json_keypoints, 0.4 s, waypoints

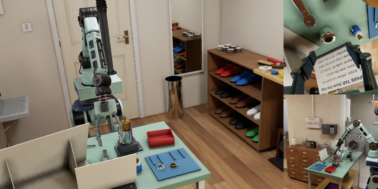R 635 -59 130, 52 -10 -85, 27 96 6, 81. Base. Camera 1865 -289 838, -88 29 -37, 34 94 -8
{"arm": {"points": [572.2, -47.5, 231.4, 621.4, -107.4, 126.9, 649.0, -10.9, 133.0]}, "base": [0.0, 0.0, 0.000]}

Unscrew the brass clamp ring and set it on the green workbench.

{"arm": {"points": [513.0, -10.7, 263.5, 518.8, -62.4, 144.3, 595.9, -1.3, 163.7]}, "base": [0.2, -0.2, 0.000]}
